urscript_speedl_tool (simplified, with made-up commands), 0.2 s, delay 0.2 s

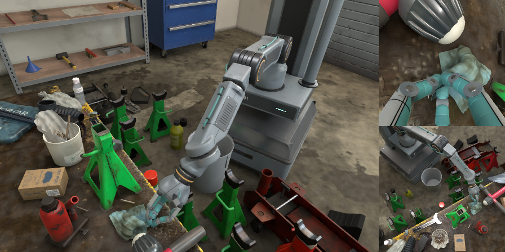R -81 672 440, -54 74 -39, -74 -21 64, 0, tips 0 -6 148, 7 2 149, -8 5 149. Camera 980, 2 60 80, 100 -4 0

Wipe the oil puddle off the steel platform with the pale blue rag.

speedl(in_tool([-0.056, 0.016, -0.039, 0.04, -0.18, -0.01]), a=5)
rq_move(253)
set_thumb([0.000, 0.000, 0.000])
set_index([0.000, 0.000, 0.000])
set_middle([0.000, 0.000, 0.000])
